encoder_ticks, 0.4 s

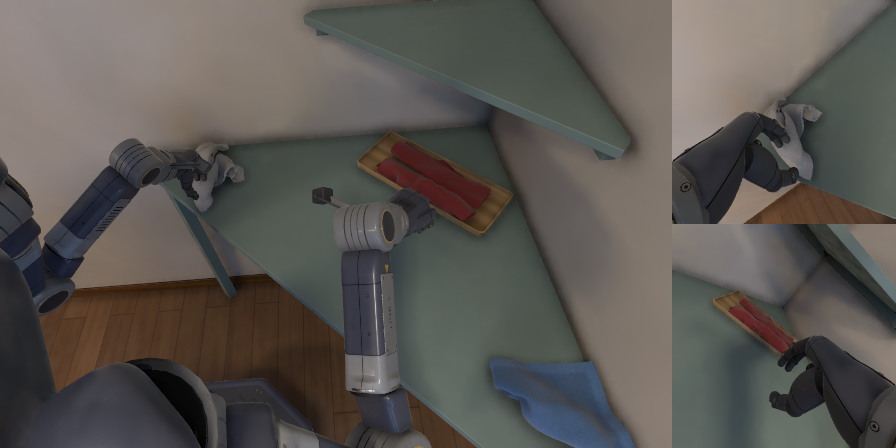R joints 37 44 -63 105 18 -80 33, 553 -133 143, 17 2 -99, 98 9 17, 40, tips 15 19 124, 24 74 125, 6 74 125, -10 40 66, -22 39 60. L joints 102 22 -99 122 -5 -87 42, 401 335 63, 4 4 -100, -77 -63 -5, 39, tips 15 -20 125, 23 -73 126, 7 -74 125, -10 -40 67, -21 -39 60. Torso joints 553. Base. Camera 158 -360 776, 42 42 -81, 66 -75 -5
2474,2545,1331,3238,2247,1138,2426,40,15,19,124,24,74,125,6,74,125,-10,40,66,-22,39,60,3210,2294,917,3436,1992,1056,2526,39,15,-20,125,23,-73,126,7,-74,125,-10,-40,67,-21,-39,60,553,0,0,2048

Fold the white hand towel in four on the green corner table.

2474,2546,1331,3238,2248,1136,2426,40,15,19,124,24,74,125,6,74,125,-10,41,66,-22,39,60,3253,2347,820,3405,1993,1107,2613,39,15,-20,125,23,-74,126,7,-74,125,-10,-41,66,-20,-39,60,553,0,0,2048
